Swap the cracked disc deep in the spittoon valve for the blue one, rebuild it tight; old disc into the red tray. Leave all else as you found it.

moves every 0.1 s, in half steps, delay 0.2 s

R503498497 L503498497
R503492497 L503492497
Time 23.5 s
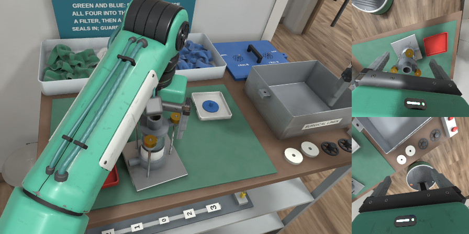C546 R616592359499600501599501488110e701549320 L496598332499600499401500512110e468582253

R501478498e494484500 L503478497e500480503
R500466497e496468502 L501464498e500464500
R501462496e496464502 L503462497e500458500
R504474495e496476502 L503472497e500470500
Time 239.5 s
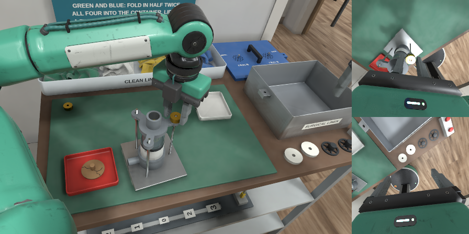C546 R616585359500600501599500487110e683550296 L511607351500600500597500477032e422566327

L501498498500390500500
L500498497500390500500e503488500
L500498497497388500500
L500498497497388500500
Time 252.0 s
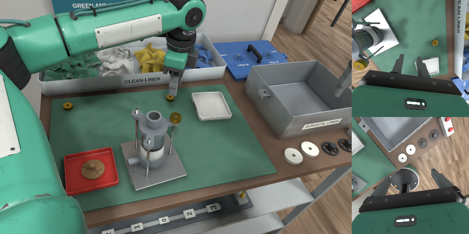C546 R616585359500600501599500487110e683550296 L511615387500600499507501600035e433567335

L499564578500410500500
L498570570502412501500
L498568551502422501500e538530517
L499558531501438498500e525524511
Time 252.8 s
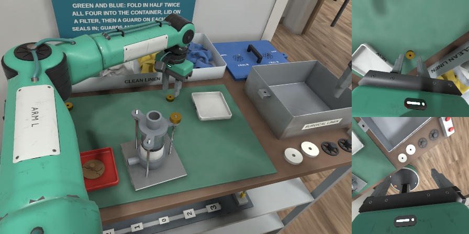C546 R616585359500600501599500487110e683551296 L510638409500600500420500560035e445577341

Re499494504 L500516497e506504502
L500532497e509512502
L501532496e509516502
L501526496e509516502
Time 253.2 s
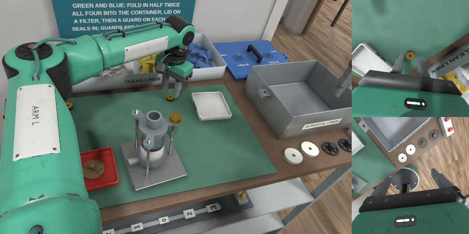C546 R616584359500600501599500487110e683549296 L511641409500600500420500560035e446577341

Le506506502
hold
L498498499
L500496500500500500465
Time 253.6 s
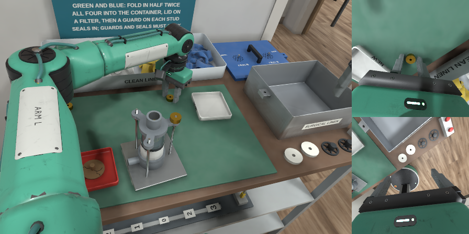C546 R616585359500600501599500487110e683550296 L511645409500600500420500560035e446579341

L500498497
hold
L500498497
hold
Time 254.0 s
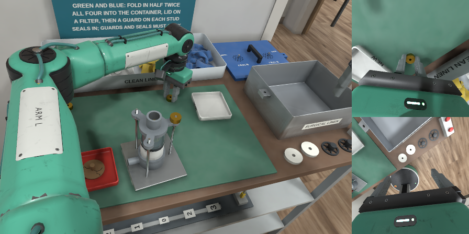C546 R616585359500600501599500487110e683550296 L511645409500600500420500560023e446579342

hold
L498472493500486500500
L495444488498468499500
L489424470498446499500
L479420450500428500500
Re496500505 L473420437500420500500e448464474
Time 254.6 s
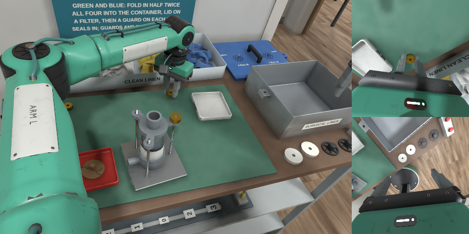C546 R616585359500600501599500487110e683550296 L510635406500600500408500539023e442575340

L471428427497418500500e445466469
L472436423497420500500e447476467
Re497504503 L469438420497418500500e445476466
L467444416497420500500e449476461
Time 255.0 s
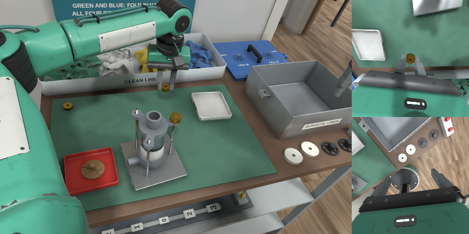C546 R616585359500600501599500487110e683549296 L504619391500600501402500479023e429568333

L465448415497418500500e447482457
L465448412498418499500e447482454
L465454409498420499500e451484452
L467460416497424500500e456484454
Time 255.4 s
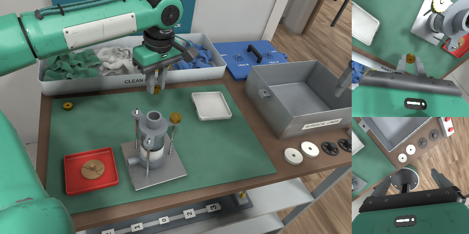C546 R616585359500600501599500487110e683550296 L496607373500600501432501426023e417563323

L470470421497430500500
L476484437497442500500
L482500453497458500500
L493504475498478499500
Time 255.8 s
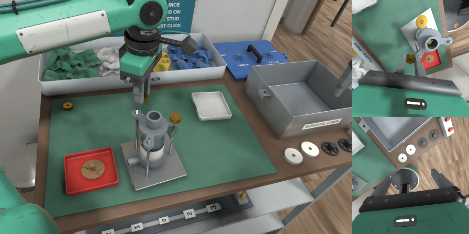C546 R616585359500600501599500487110e683550296 L489601356500600500482500402023e408561313

hold
hold
hold
L498502496
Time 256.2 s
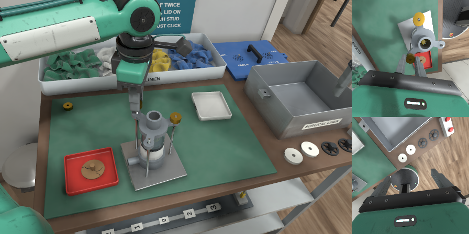C546 R616585359500600501599500487110e683550296 L488602354501600500488500401023e406561311

L498508496
L498512496
L501514496
L503516497
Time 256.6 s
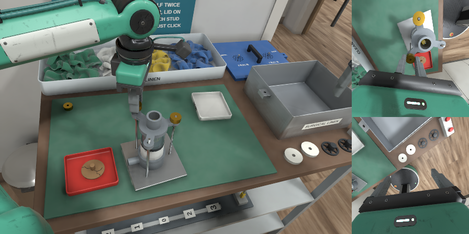C546 R616585359500600501599500487110e683550296 L488604354501600500488500401023e406562311

L503522497
hold
hold
hold
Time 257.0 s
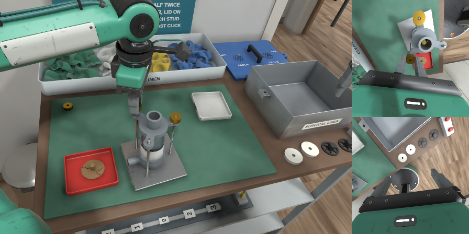C546 R616585359500600501599500487110e683550296 L488604354500600501488501401023e406562311

L500500497
L500488497
L501484498
hold
hold
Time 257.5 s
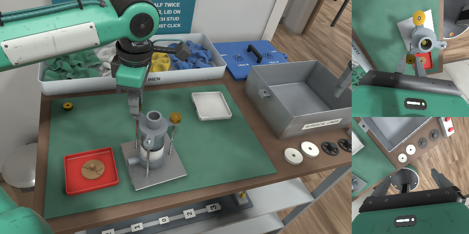C546 R616585359500600501599500487110e683550296 L488603354501600500487500401023e406562311

hold
L501500496
L501504496
L503502497
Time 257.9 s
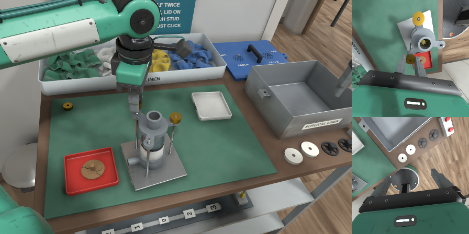C546 R616585359500600501599500487110e683550296 L488603354501600500487500401023e406562311

hold
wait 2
L500500497
L500502497
L501506498
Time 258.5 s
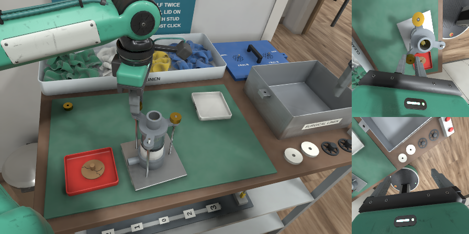C546 R616585359500600501599500487110e683550296 L488603354501600500487500401023e406562311

L501506498
L501506498
L500506497
L500506497
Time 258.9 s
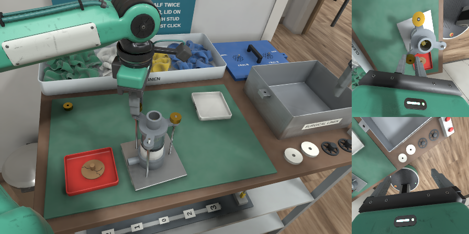C546 R616585359500600501599500487110e683550296 L488605354501600500487500401023e406563311

L500506497
L500504497
L500502497
hold
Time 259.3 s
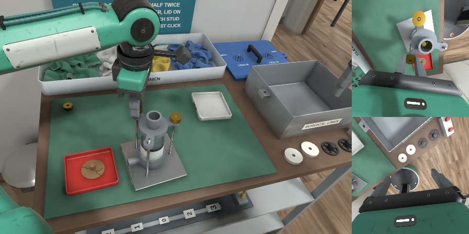C546 R616585359500600501599500487110e683550296 L488606354501600500487500401023e406563311

hold
L500500497500500500510
L500496497500500500508
hold
hold
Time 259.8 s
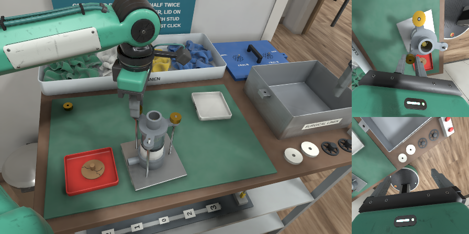C546 R616585359500600501599500487110e683550296 L488606354500600500487500401031e406563311

L501498498500500500482
hold
hold
hold
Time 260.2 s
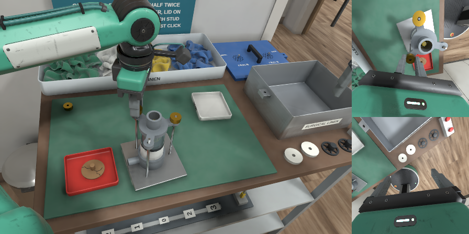C546 R616585359500600501599500487110e683550296 L488606354500600500487500401023e406563311

hold
L500500497
L500502497
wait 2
L500502497500546500500e505498504
L500502497500592500500
L500502497500608500500
L500502497502610501500
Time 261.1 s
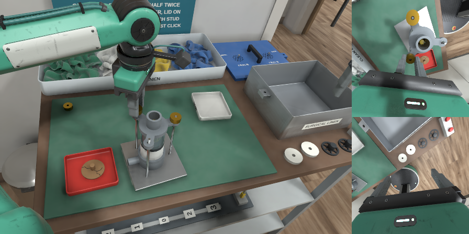C546 R616585359500600501599500487110e683550296 L488606354500600500456500410023e406563311

L500502497503610500500e505502504
L500502497501610498500
L500502497501610498500
L500502497501612498500
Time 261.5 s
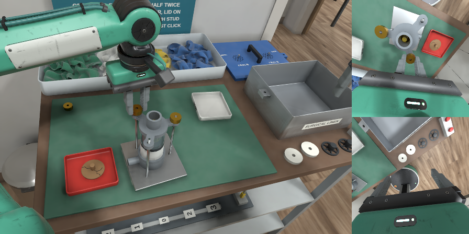C546 R616585359500600501599500487110e683550296 L488606354500600500404500472023e406564311

L500502497501610498500e503502503
L500502497501610498500
L498502496501612498500
L498502496502610501500
